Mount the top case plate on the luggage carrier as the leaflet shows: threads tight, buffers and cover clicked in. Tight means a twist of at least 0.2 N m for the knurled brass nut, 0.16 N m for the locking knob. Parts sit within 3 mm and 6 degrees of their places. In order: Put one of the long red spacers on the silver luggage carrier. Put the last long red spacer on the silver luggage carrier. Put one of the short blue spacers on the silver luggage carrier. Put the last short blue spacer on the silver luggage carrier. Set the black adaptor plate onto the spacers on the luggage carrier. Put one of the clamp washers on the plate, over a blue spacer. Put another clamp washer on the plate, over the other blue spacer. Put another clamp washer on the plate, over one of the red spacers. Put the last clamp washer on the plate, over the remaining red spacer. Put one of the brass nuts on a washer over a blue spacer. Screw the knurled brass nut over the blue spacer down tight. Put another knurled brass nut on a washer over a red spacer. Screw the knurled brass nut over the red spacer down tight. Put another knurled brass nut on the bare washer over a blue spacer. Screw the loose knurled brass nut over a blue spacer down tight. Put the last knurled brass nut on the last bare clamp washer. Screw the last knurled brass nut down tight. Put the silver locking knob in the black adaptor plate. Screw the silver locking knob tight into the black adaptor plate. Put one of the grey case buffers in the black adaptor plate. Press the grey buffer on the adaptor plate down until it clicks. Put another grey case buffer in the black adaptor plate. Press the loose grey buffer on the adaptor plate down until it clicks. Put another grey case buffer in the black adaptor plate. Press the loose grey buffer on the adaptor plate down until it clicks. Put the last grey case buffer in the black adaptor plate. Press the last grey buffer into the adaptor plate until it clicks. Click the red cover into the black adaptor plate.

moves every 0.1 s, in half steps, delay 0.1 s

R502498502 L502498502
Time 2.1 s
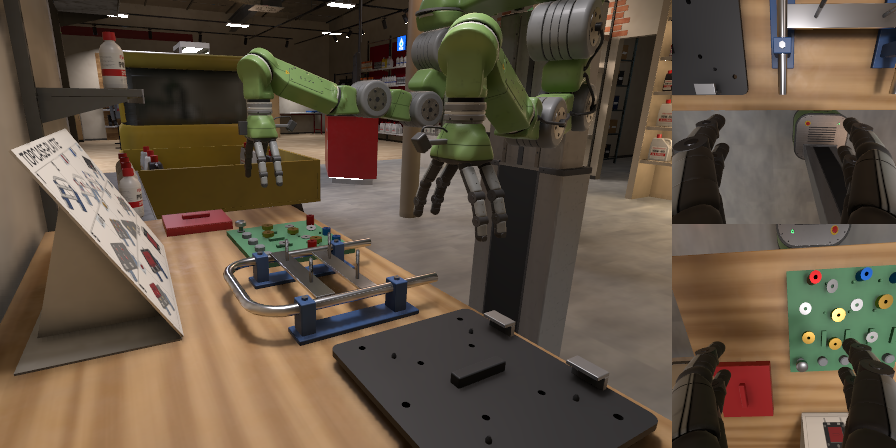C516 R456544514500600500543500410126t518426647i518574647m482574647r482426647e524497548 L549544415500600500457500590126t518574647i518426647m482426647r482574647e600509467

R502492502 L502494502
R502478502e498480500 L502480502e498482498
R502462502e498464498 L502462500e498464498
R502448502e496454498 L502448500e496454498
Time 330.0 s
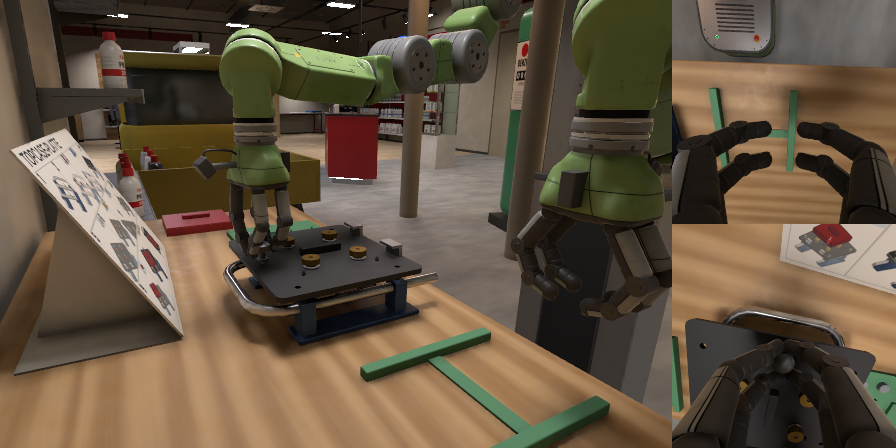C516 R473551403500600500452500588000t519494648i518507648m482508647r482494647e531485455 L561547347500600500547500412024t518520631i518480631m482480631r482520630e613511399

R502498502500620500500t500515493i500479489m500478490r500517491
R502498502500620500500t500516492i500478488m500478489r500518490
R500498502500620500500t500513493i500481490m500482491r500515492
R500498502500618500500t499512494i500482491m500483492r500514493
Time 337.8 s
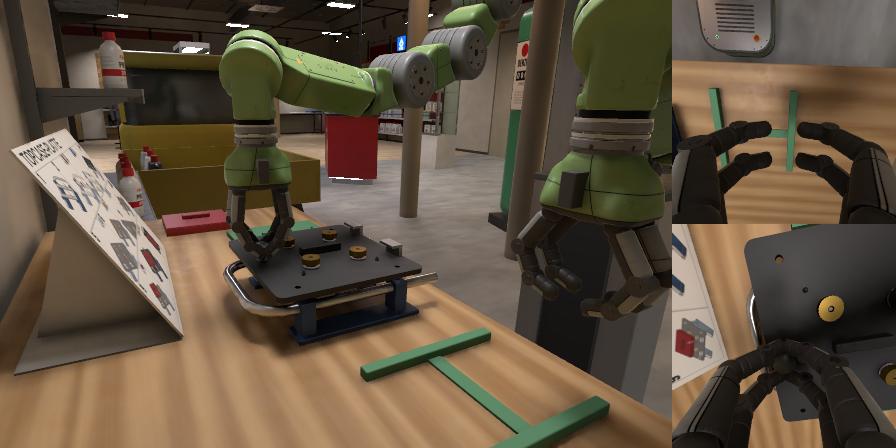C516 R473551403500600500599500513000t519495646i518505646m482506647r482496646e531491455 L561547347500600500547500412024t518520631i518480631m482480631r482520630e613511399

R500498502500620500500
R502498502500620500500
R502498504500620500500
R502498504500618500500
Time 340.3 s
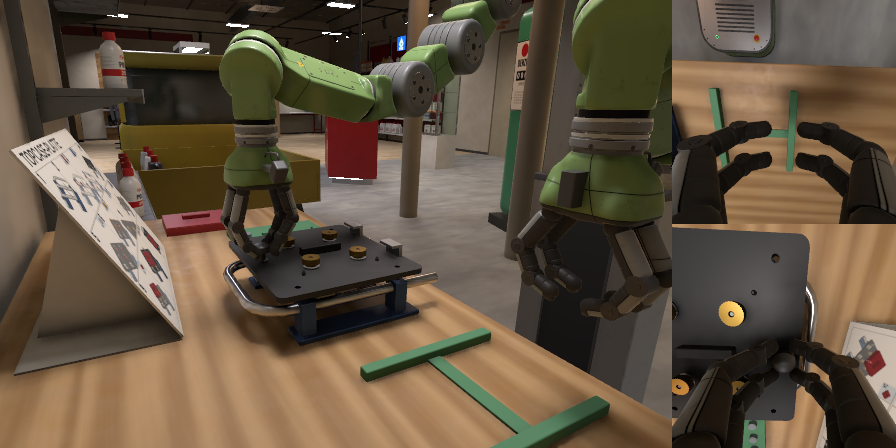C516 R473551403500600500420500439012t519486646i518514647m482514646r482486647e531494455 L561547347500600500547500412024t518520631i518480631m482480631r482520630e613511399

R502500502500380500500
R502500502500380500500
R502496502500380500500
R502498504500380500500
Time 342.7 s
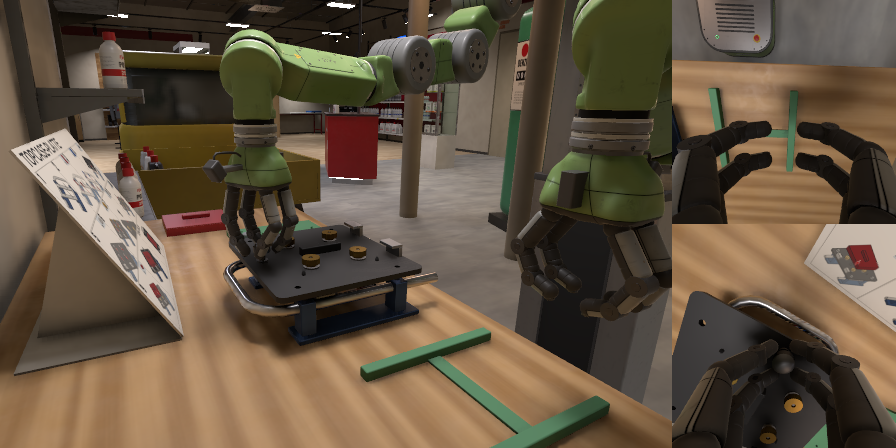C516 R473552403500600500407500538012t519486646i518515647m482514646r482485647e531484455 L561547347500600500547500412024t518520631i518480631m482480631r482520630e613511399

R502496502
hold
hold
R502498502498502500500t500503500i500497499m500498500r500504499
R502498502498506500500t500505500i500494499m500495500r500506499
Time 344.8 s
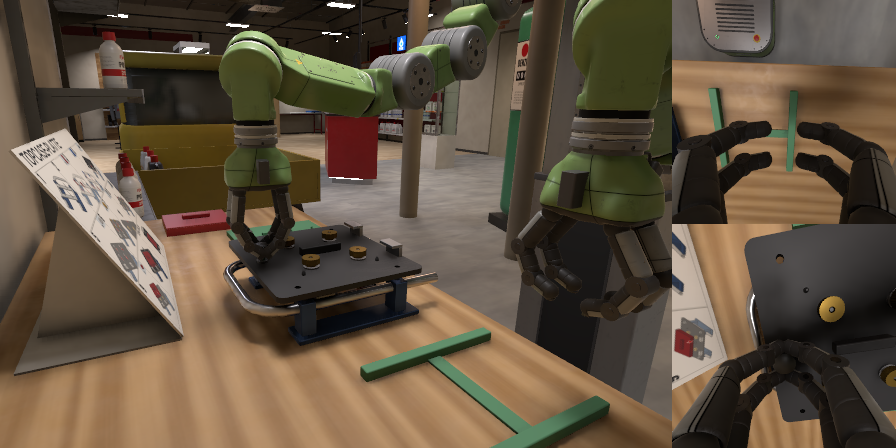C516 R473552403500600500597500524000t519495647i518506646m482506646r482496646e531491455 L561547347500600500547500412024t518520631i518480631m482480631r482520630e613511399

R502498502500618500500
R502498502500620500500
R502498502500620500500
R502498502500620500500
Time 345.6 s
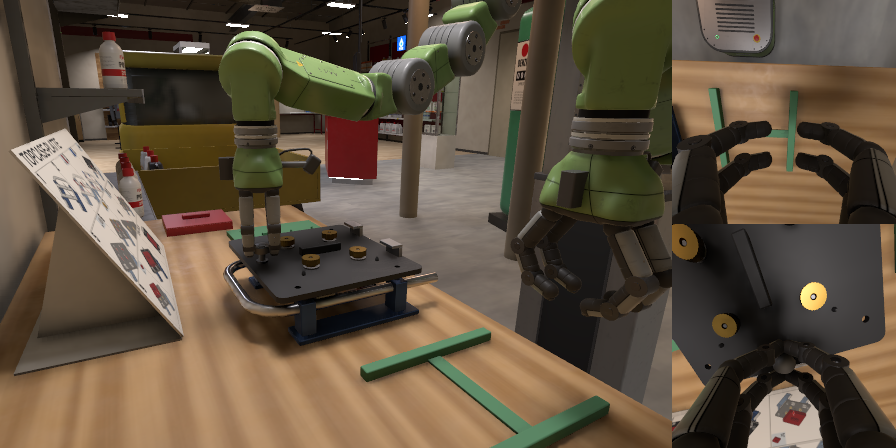C516 R473552403500600500508500400000t519495647i518506646m482506646r482496646e531493455 L561547347500600500547500412024t518520631i518480631m482480631r482520630e613511399

R500496502500618500500
R500498502500620500500
R502498502500620500500
R502496502500612500500
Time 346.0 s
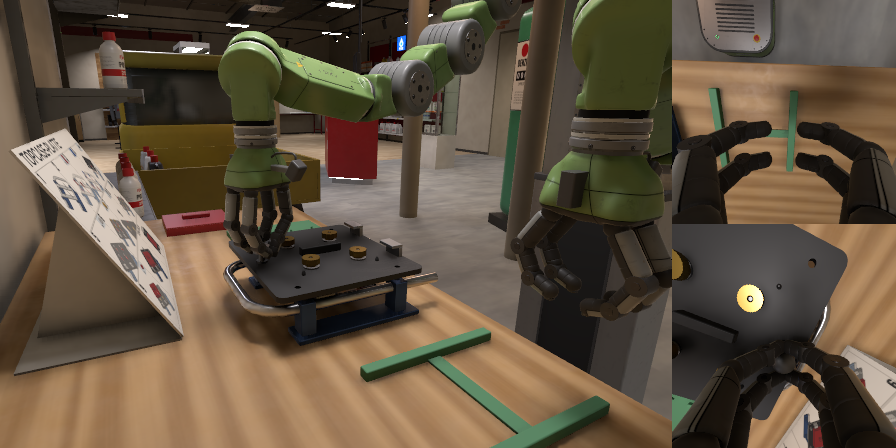C516 R473552403500600500430500429000t519495647i518505646m482506646r482495646e531494455 L561547347500600500547500412024t518520631i518480631m482480631r482520630e613511399

R502498502500570500500
R502498502500528502500
hold
hold
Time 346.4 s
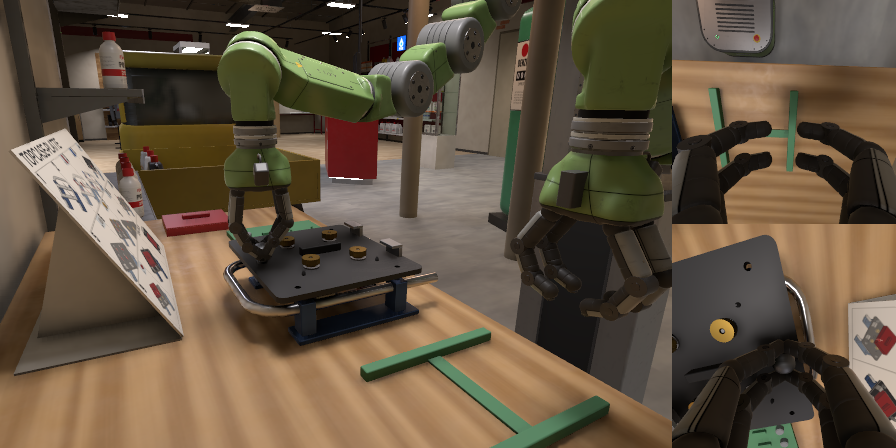C516 R473552403500600500403500475000t519495647i518505646m482506646r482496646e531494455 L561547347500600500547500412024t518520631i518480631m482480631r482520630e613511399

R500498502498496500500t500514493i500481490m500480490
R500496502498494500500t500509495i500487493m500487493r500512493
R502496504500492500500t500499498i500499498m500499498r500500498
R502498502500484500500t500492500i500508500m500507500r500492500
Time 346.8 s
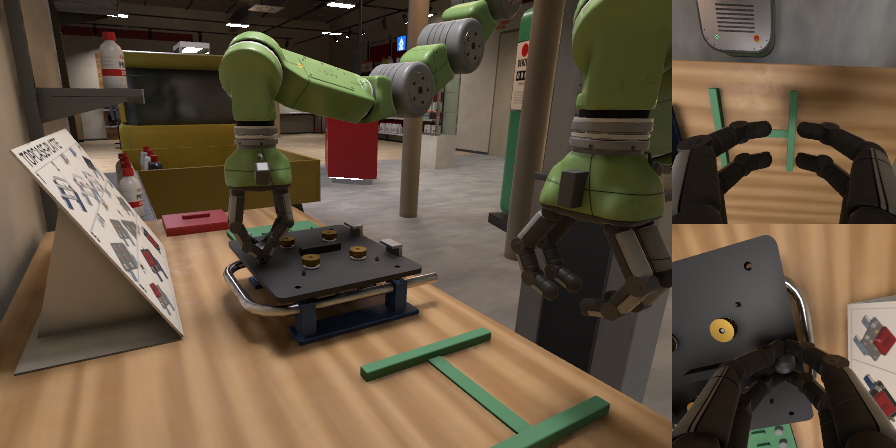C516 R473552403500600500404500472000t519495647i518506646m482506646r482495646e531494455 L561547347500600500547500412024t518520631i518480631m482480631r482520630e613511399

R502498502500446500500t500492501i500508501m500508501r500491501
R502496502500406500500t500493501i500508501r500492501
R504498504500384500500r500494501
R502498504500380500500t500499500i500502500r500498501
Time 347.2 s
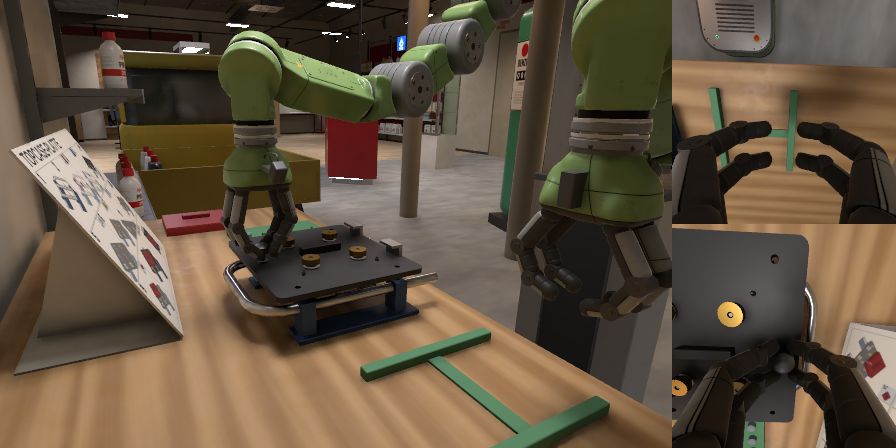C516 R473552403500600500421500439010t519487647i518513647m482513647r482487646e531494455 L561547347500600500547500412024t518520631i518480631m482480631r482520630e613511399

R502500504500380500500
R502498502500382500500r500501500
R502500502500380500500
R502498502500380500500
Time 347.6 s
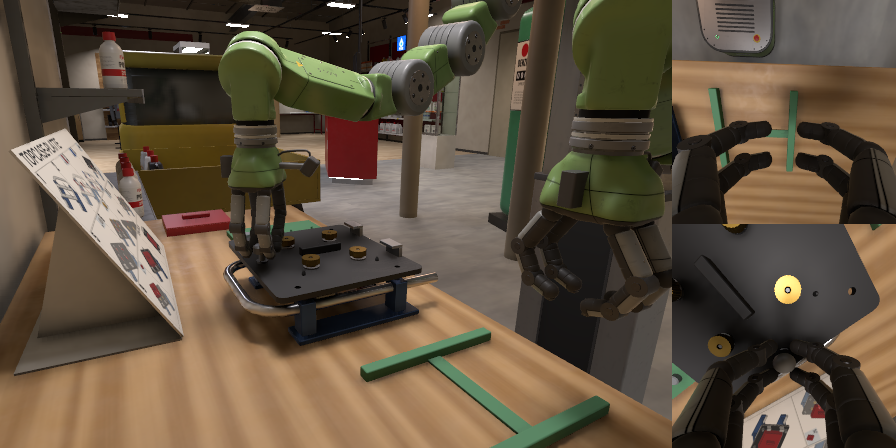C516 R473552403500600500505500400013t519486647i518515647m482514647r482485647e531493455 L561547347500600500547500412024t518520631i518480631m482480631r482520630e613511399

R502498502500380500500
R502498502500382500500
R502498502500382502500
R502498504500380502500
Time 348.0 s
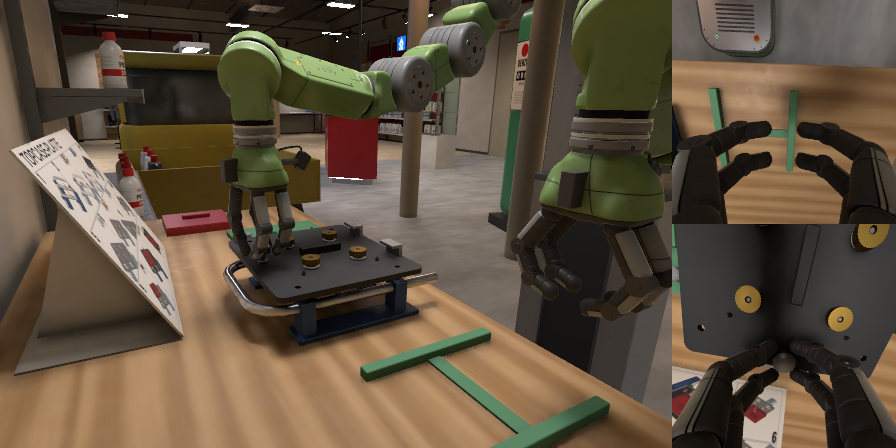C516 R473552403500600500580500439013t519486647i518515647m482514647r482486647e531492455 L561547347500600500547500412024t518520631i518480631m482480631r482520630e613511399

R502498504500380500500
R502500504500380500500
R502498502500380500500
R502498502500382500500
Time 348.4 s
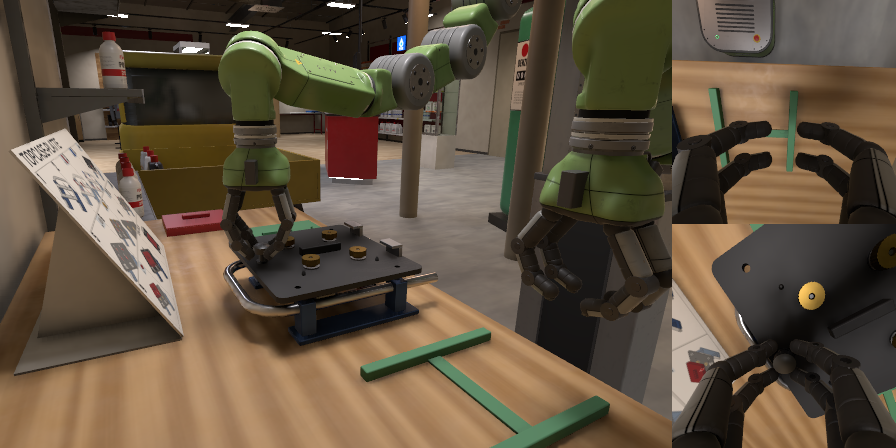C516 R473552403500600500599500511013t519486647i518515647m482514647r482486647e531491455 L561547347500600500547500412024t518520631i518480631m482480631r482520630e613511399

R502496502500382500500
R502498502500380500500
R502498502498380500500
R504500504498380500500
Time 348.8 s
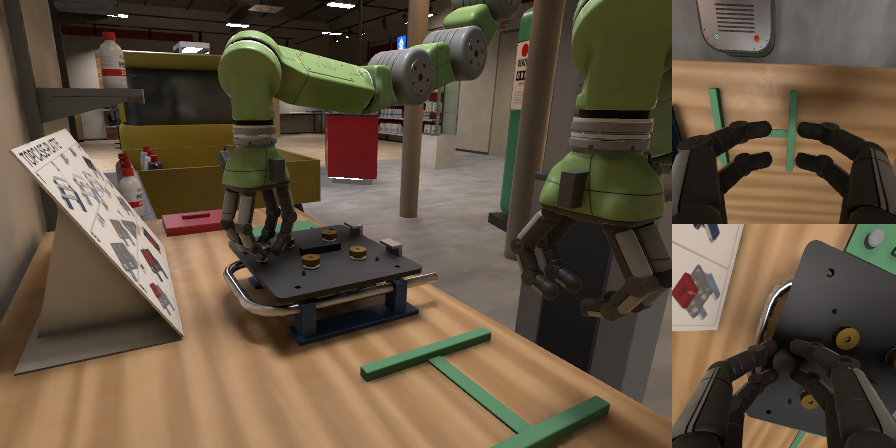C516 R473552403500600500547500588013t519486647i518515647m482514647r482486647e531488455 L561547347500600500547500412024t518520631i518480631m482480631r482520630e613511399

R502498504500380502500
R502498502500382502500
R502498502500380500500
R502498502500380500500
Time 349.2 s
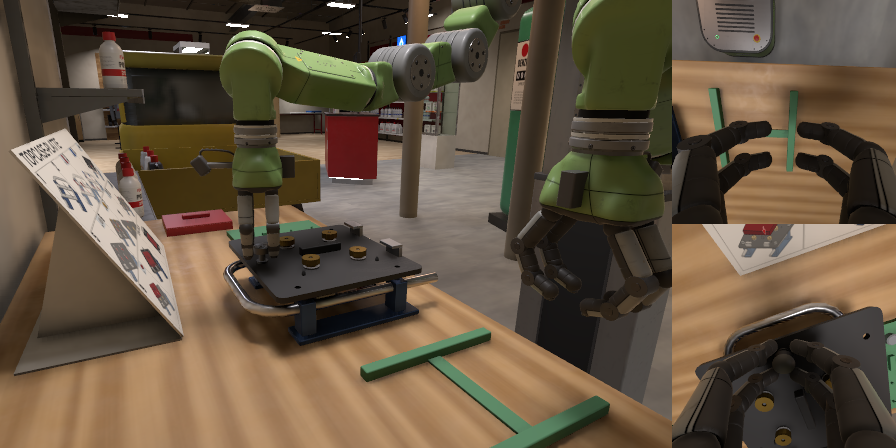C516 R473552403500600500474500596013t519486647i518515647m482514647r482486647e531487455 L561547347500600500547500412024t518520631i518480631m482480631r482520630e613511399

R502498502500382500500
R502498502500388500500
R502498504500428500500
hold
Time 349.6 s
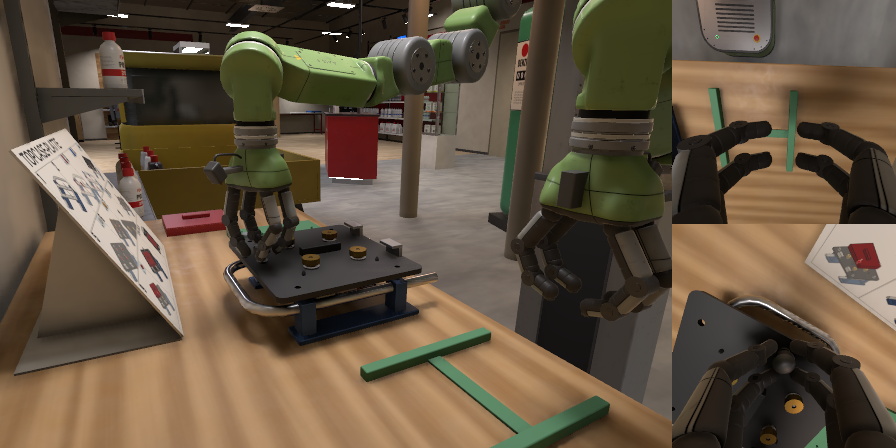C516 R473552403500600500410500544013t519486647i518515647m482514647r482486647e531484455 L561547347500600500547500412024t518520631i518480631m482480631r482520630e613511399

R502498504500496500500
hold
R502498502
Rt500504500i500497500m500496500r500503500
R502498502498504500500t500506500i500495500m500494500r500505500
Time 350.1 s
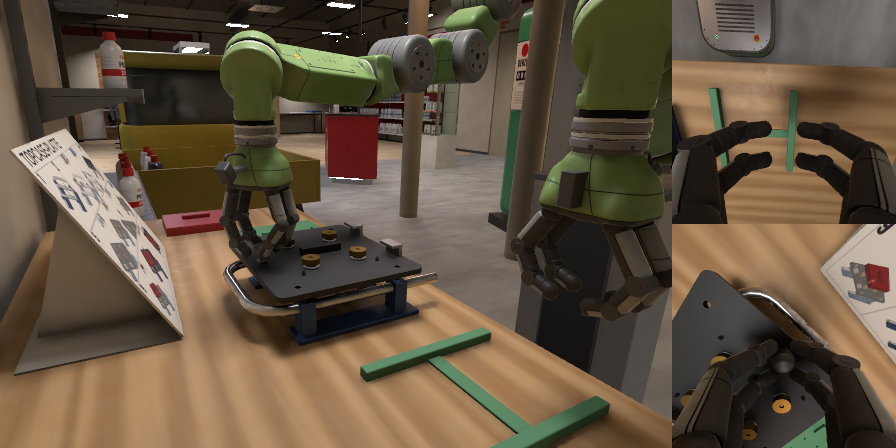C516 R473552403500600500405500533013t519486647i518515647m482514647r482486647e531484455 L561547347500600500547500412024t518520631i518480631m482480631r482520630e613511399

R502498502498506500500t500506500i500495500r500505500
R502498502500510500500t500506500i500495500m500494500r500506500
R502498502500520500500t500505500i500495500m500495500r500506500
R502498502500556500500i500495500r500505500
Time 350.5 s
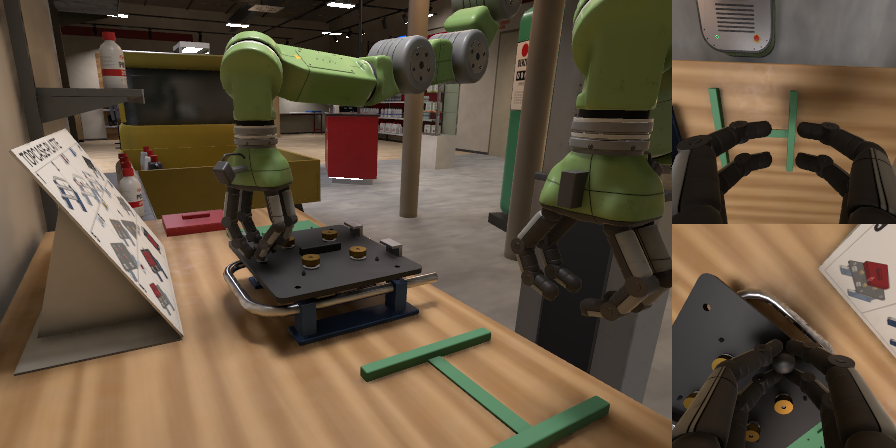C516 R473552403500600500407500537002t519492647i518510647m482508647r482491647e531484455 L561547347500600500547500412024t518520631i518480631m482480631r482520630e613511399

R502500502500594500500t500504498i500495498m500493497r500505498
R502500502500614500500t499509496i500489495m500487494r500511495
R502498502500618500500t499512494i500484492m500482491r500516492
R502498502500620500500t500516492i500480489m500477488r500520489
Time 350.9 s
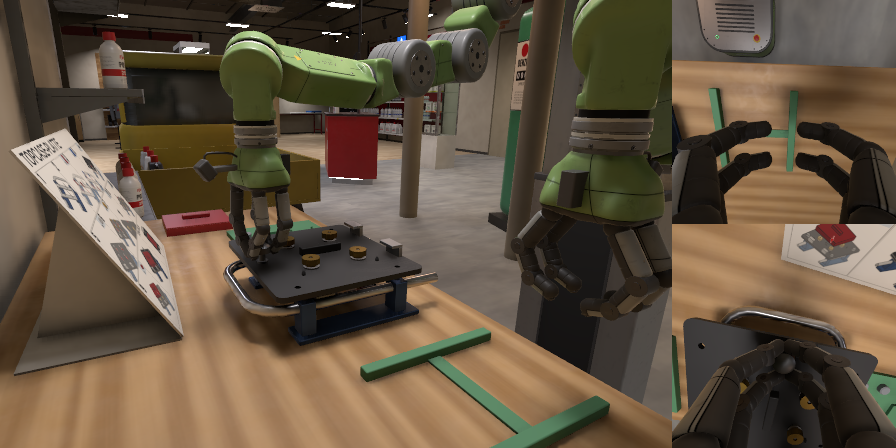C516 R473552403500600500442500582000t519494647i518507647m482507647r482494647e531486455 L561547347500600500547500412024t518520631i518480631m482480631r482520630e613511399

R502498502500620500500t500515492
R502498502500620500500i500481490m500479489
R502496502500618500500
R502496502500618500500i500480490m500478489
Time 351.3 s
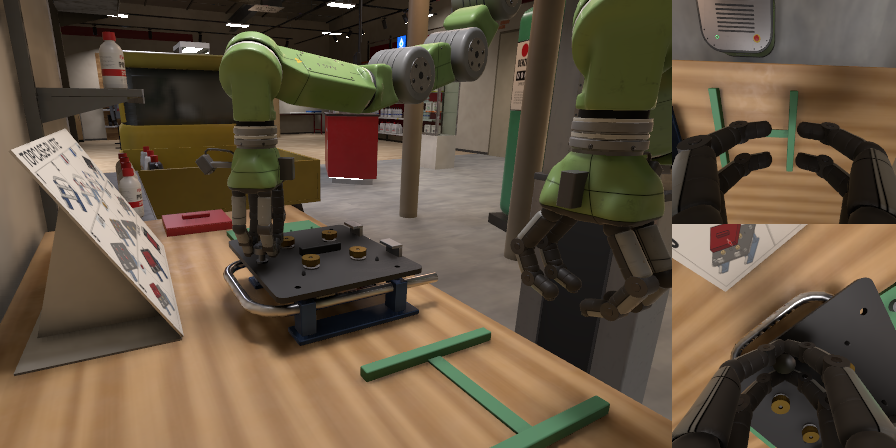C516 R473552403500600500535500594000t519496647i518506646m482506647r482495646e531489455 L561547347500600500547500412024t518520631i518480631m482480631r482520630e613511399

R502498502500620500500
R502498502500620500500
R502498502500620500500i500481490m500479489r500519490
R502496502500618500500t499514493r500518490
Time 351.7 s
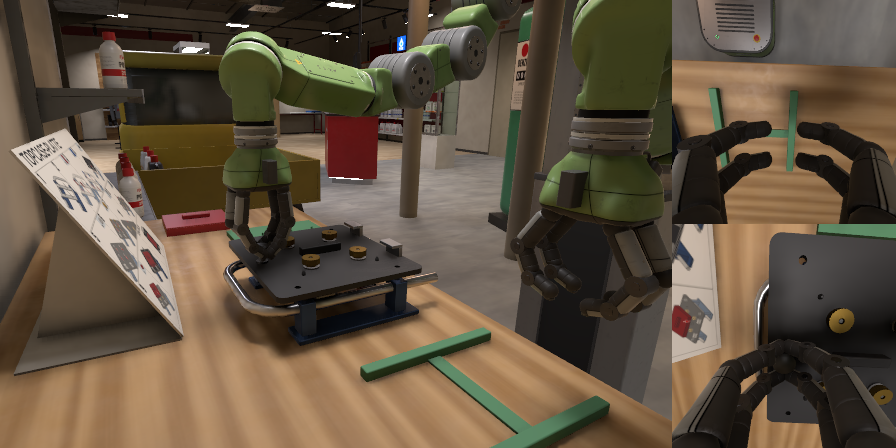C516 R473552403500600500590500544000t519496647i518506646m482506647r482495646e531491455 L561547347500600500547500412024t518520631i518480631m482480631r482520630e613511399

R502498502500618500500
R502498502500620500500
R502496502500620500500
R502498502500620500500m500480489
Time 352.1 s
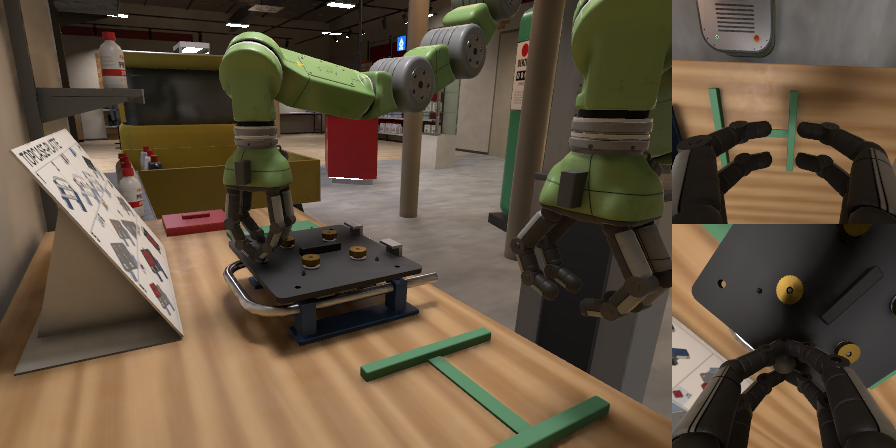C516 R473552403500600500592500461000t519496647i518506646m482506647r482495646e531492455 L561547347500600500547500412024t518520631i518480631m482480631r482520630e613511399

R502498502500618500500t500513493
R502496502500618500500
R502498502500620500500t500514493m500479489
R502498502500620500500r500519490
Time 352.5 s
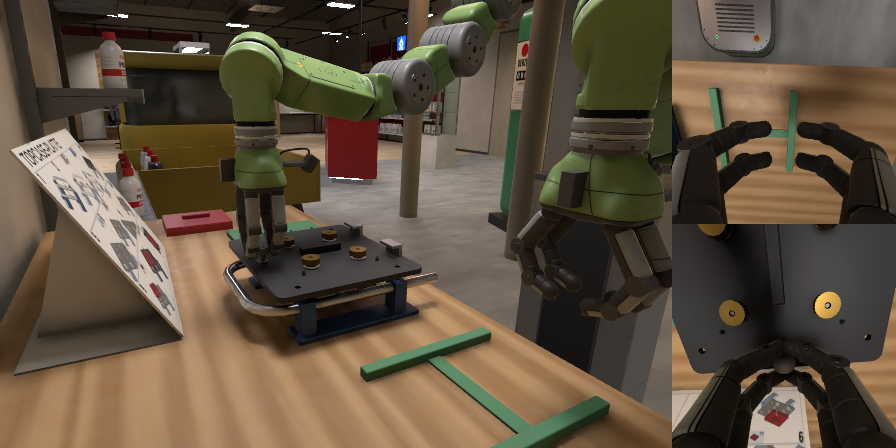C516 R473552403500600500520500402000t519495647i518506646m482506647r482495646e531493455 L561547347500600500547500412024t518520631i518480631m482480631r482520630e613511399

R502496504498620500500
R502496504498620500500m500480489r500518490
R502498502500620500500
R502498502500618500500
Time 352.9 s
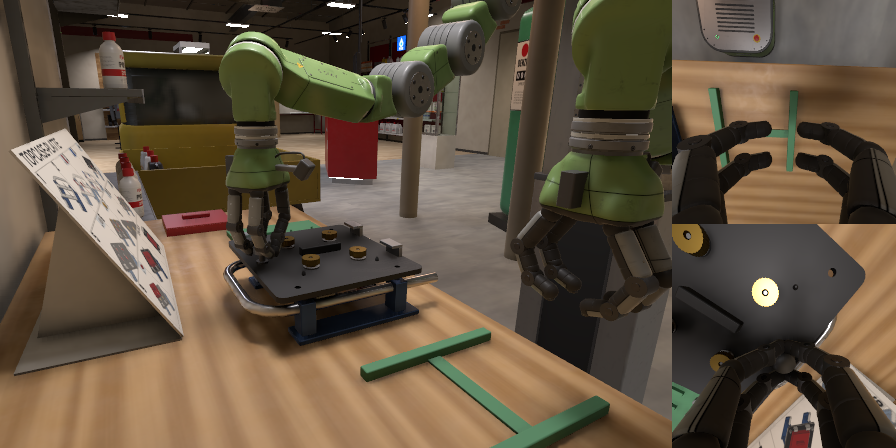C516 R473552403500600500447500415000t519496647i518506646m482506647r482495646e531494455 L561547347500600500547500412024t518520631i518480631m482480631r482520630e613511399

R502496502500610500500
R502496502500572500500
R502498502m500479489
Rt499512494i500484492m500482491r500516492
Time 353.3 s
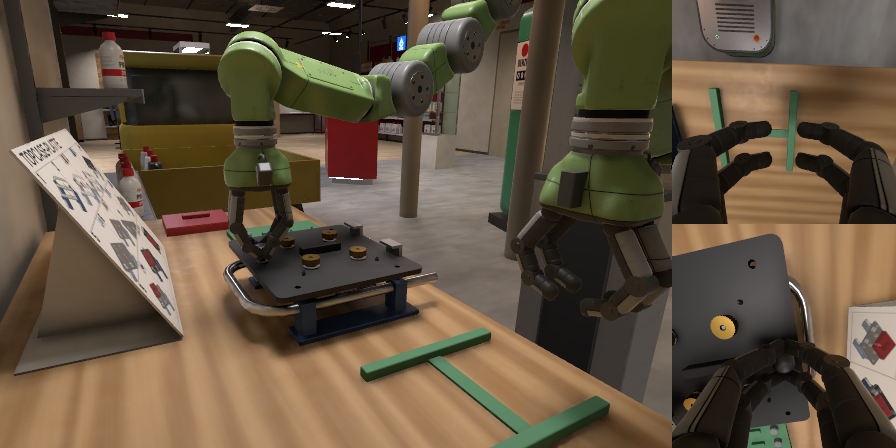C516 R473552403500600500404500472000t519495647i518506646m482506647r482495646e531494455 L561547347500600500547500412024t518520631i518480631m482480631r482520630e613511399

Rt499513494i500482491m500480490r500518491
Rt499514493i500481490m500479489r500519490
Ri500482490m500480489r500518490
Rt500513493i500483491m500481490r500517491
R504498502m500480490r500518491
Rt500514493i500482491m500480489r500518490
Ri500481490m500479489r500519490
hold
Rr500518490
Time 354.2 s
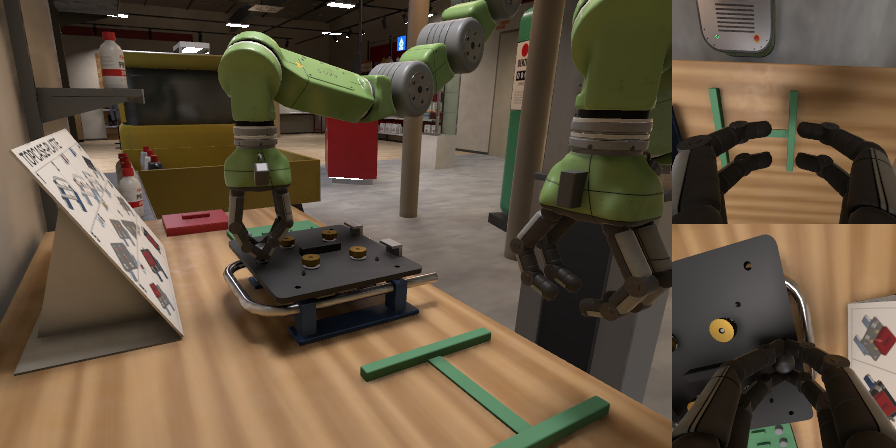C516 R473552403500600500404500473000t519496647i518506646m482506647r482495646e531494455 L561547347500600500547500412024t518520631i518480631m482480631r482520630e613511399

Rt499511494i500485492m500483491r500515492
Rt499499498i500498497m500497496r500502497
Rt499485500i500513500m500512499r500486500
Rt500481501i500518501m500518500r500481501
Rt500484501i500518502m500517501r500482502
Ri500510501r500489501
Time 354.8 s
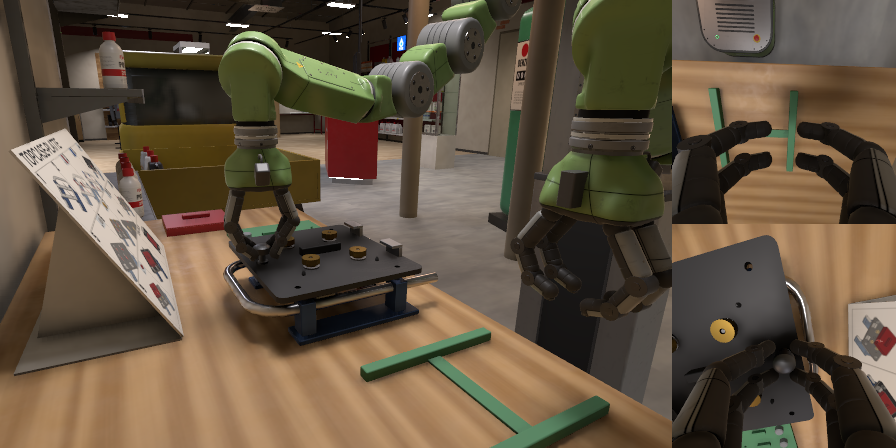C516 R474552403500600500404500473027t519478647i518521647m482520647r482480647e531494455 L561547347500600500547500412024t518520631i518480631m482480631r482520630e613511399

Ri500503500m500504500r500496500
hold
R502492504
R502480504
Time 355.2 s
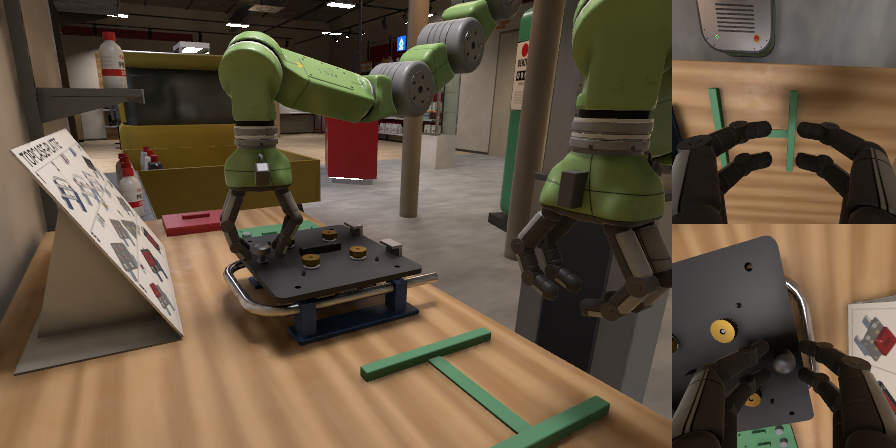C516 R474552403500600500404500473032t519476647i518524647m482524647r482476647e531494455 L561547347500600500547500412024t518520631i518480631m482480631r482520630e613511399

R500474504498476500500
R494478503500432500500
R487488505500400500500
R483494506500390500500
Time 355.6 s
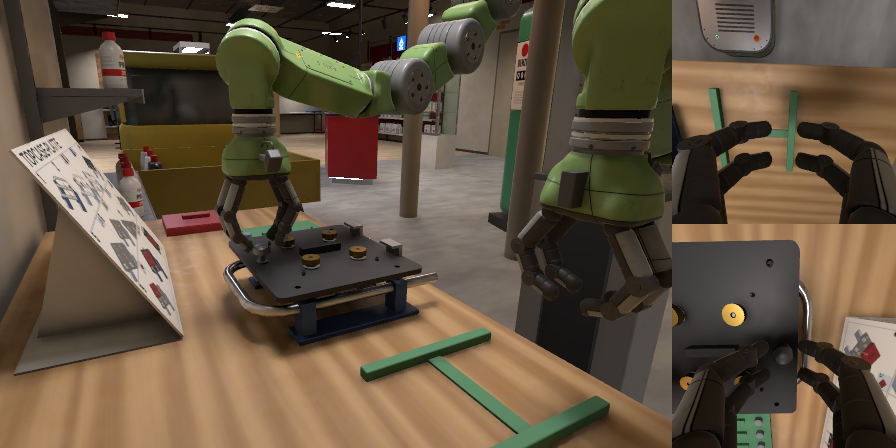C516 R473548403500600500417500445032t519476647i518524647m482524647r482476647e530493455 L561547347500600500547500412024t518520631i518480631m482480631r482520630e613511399

R485500507500394500500
R489508505500406500500
R494516503500432500500
R498520504500468500500
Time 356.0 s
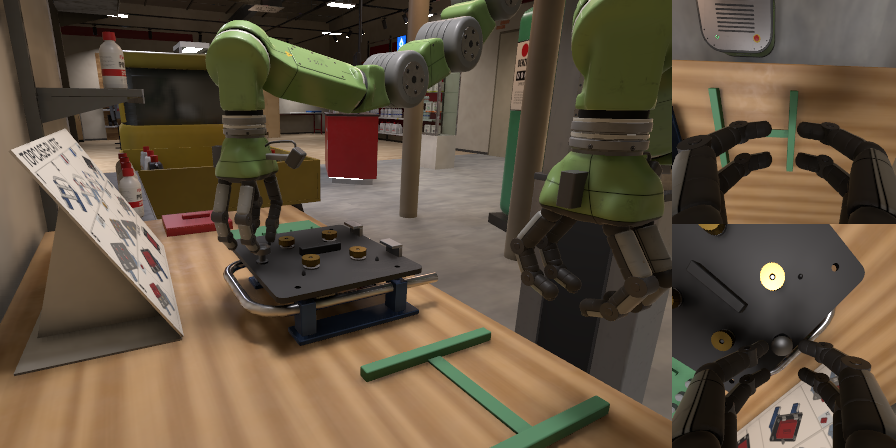C516 R469549404500600500474500404032t519476647i518524647m482524647r482476647e528490455 L561547347500600500547500412024t518520631i518480631m482480631r482520630e613511399

R502518502498492502500
hold
hold
R502498502500500500500
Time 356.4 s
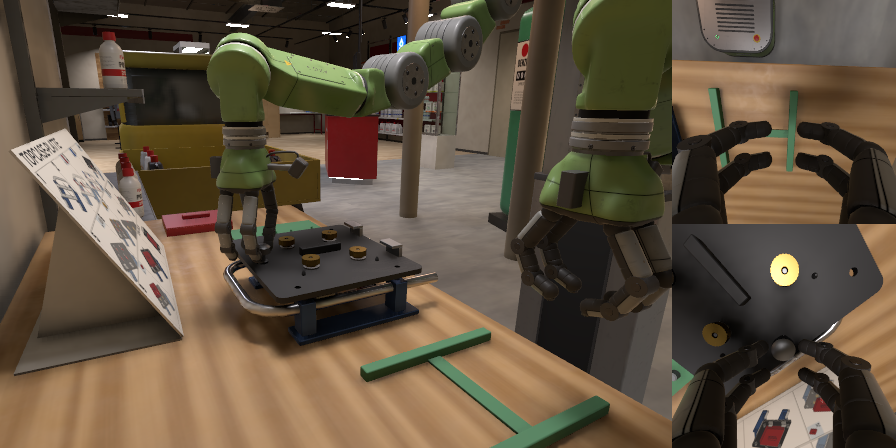C516 R469552404500600499481499402032t519476647i518524647m482524647r482476647e528490455 L561547347500600500547500412024t518520631i518480631m482480631r482520630e613511399

R502498504
hold
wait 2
R502498502500502500500t500503500i500497500m500497500r500503500
Rt500506500i500495500m500495500r500505500
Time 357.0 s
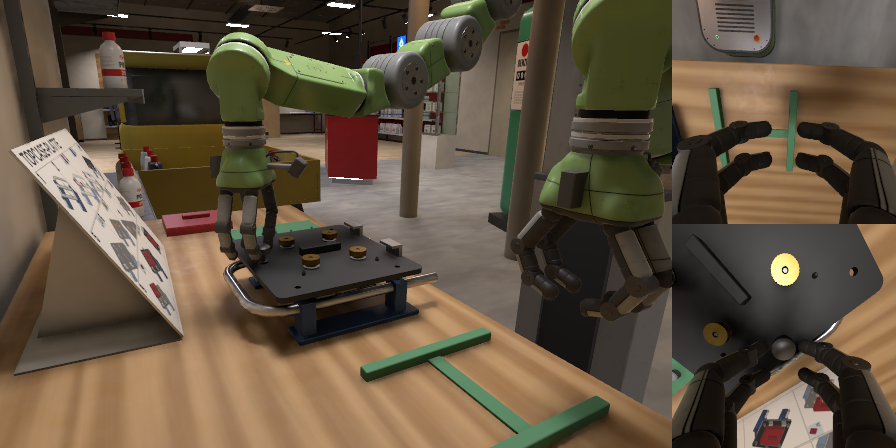C516 R469552404500600500482500402032t519476647i518524647m482524647r482476647e528490455 L561547347500600500547500412024t518520631i518480631m482480631r482520630e613511399

R502498502500502500500i500495500m500495500r500505500
R502498504500502500500t500506500i500495500m500495500r500505500
R502498504500502500500t500500499i500495500m500495500r500505500
R504498502500502500500i500499500m500495500r500505500
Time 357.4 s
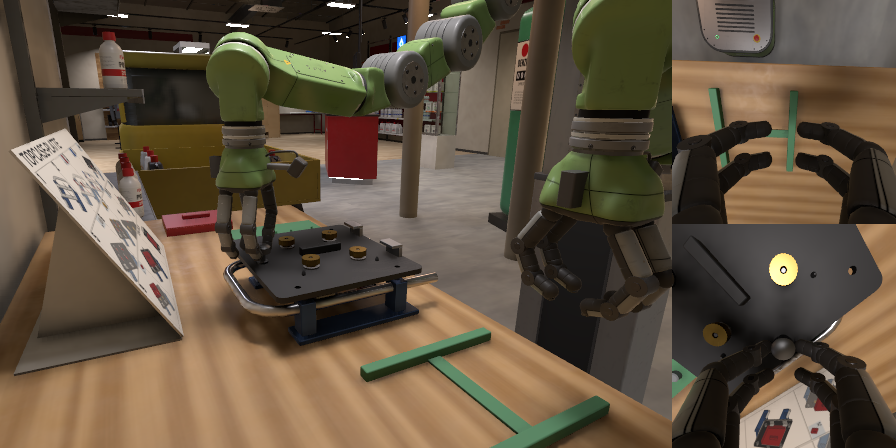C516 R469552404500600500480500402023t519481647i518520647m482519647r482481647e528490455 L561547347500600500547500412024t518520631i518480631m482480631r482520630e613511399

R504500502500504500500m500495500r500506500
Rm500495500r500506500
R502498504500502500500m500495500r500506500
R502498504500502500500t500499501m500495500r500506500
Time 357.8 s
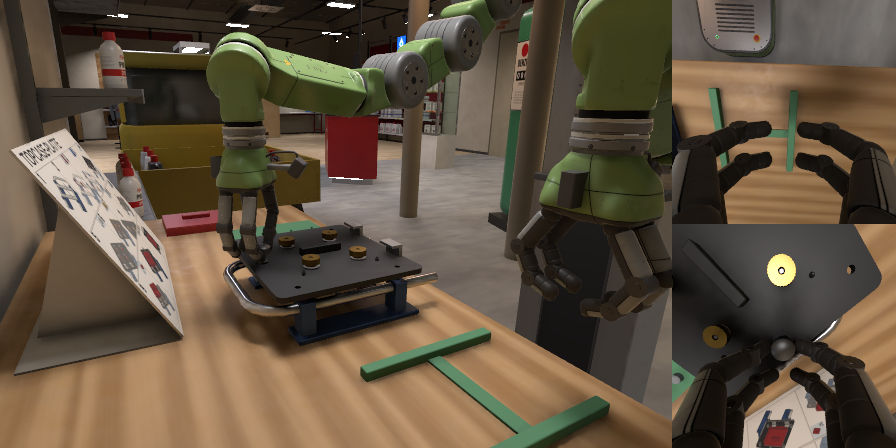C516 R469552404500600500478500402024t519479646i518520647m482513647r482488647e528490455 L561547347500600500547500412024t518520631i518480631m482480631r482520630e613511399

Rm500495500r500506500
R502498504500502500500m500494499r500506499
Rt500502499i500497499m500498499r500502499
R502498504500502500500t500515494i500478491m500482490r500519489
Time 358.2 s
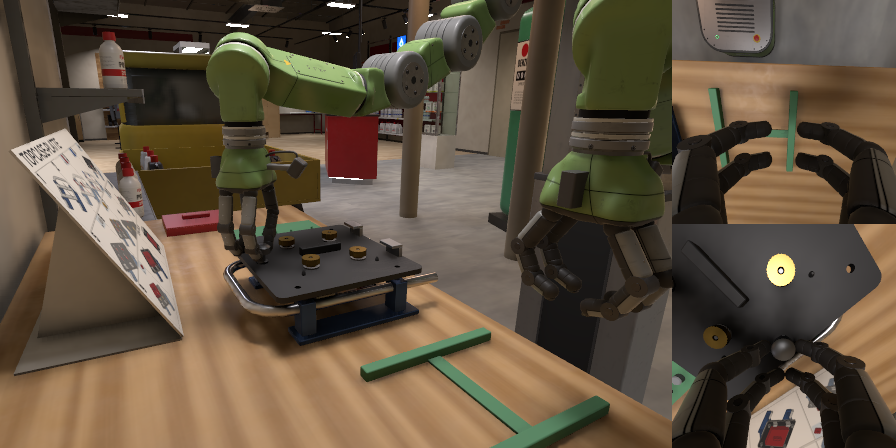C516 R469552404500600500476500403026t519478647i518520647m482508647r482494647e528490455 L561547347500600500547500412024t518520631i518480631m482480631r482520630e613511399

Rt500528487i500462479m500466477r500534476
Rt500534481i500453467m500458465r500542464
Rr500541466
Ri500453468r500541466
Rm500459467
hold
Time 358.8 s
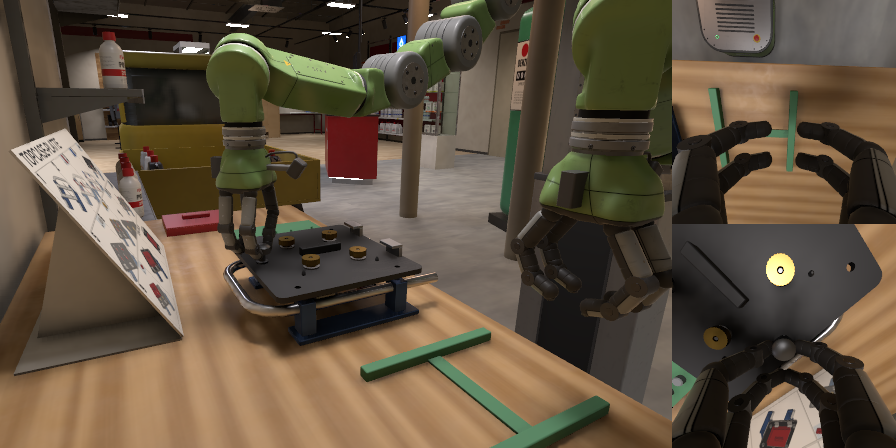C516 R469552404500600500476500403019t519483645i518517646m482505645r482496645e528490455 L561547347500600500547500412024t518520631i518480631m482480631r482520630e613511399

R502496502
R502494502
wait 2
R501494506498516500500
R503494508498534500500
R503494508500540500500
R503494508500540500500
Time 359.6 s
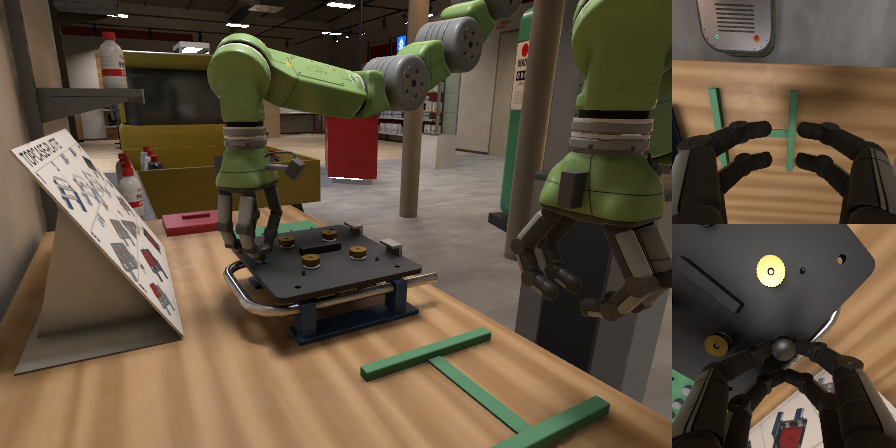C516 R469552405500600500461500408019t518483645i518517646m482505645r482496645e528491455 L561547347500600500547500412024t518520631i518480631m482480631r482520630e613511399

R505494509500540500500
R505494509500540500500
R503496506500530500500
R501494506500516500500
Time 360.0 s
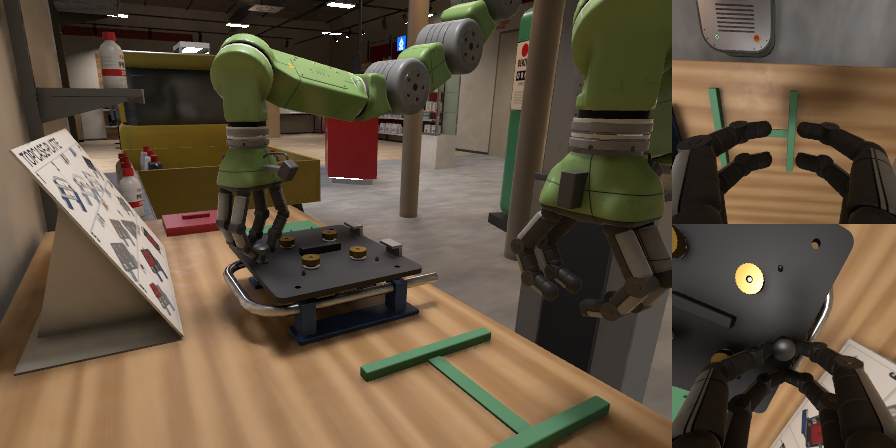C516 R470552406500600500438500422019t518483646i518517646m482505645r482496645e529493456 L561547347500600500547500412024t518520631i518480631m482480631r482520630e613511399

R502494504500508500500
hold
hold
R502496504498510500500
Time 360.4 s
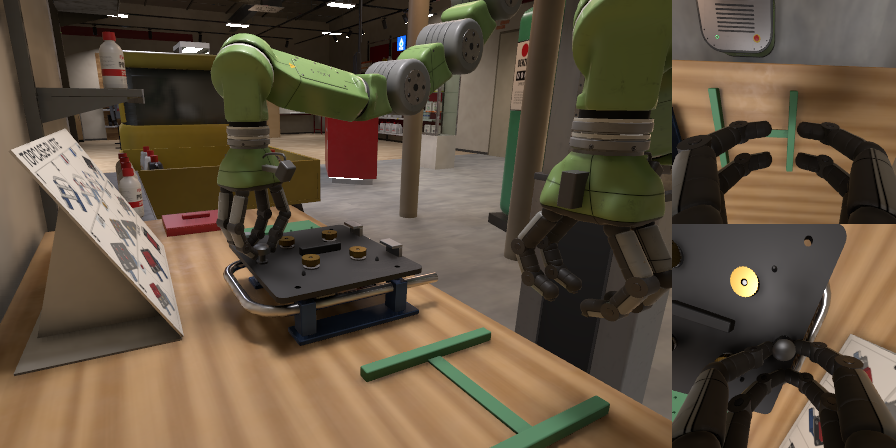C516 R470552406500600500434500425019t517483646i518517646m482505645r482496645e529493456 L561547347500600500547500412024t518520631i518480631m482480631r482520630e613511399

R503496506498520500500
R503494506500520500500
R501494506500514500500
R502496504500508500500
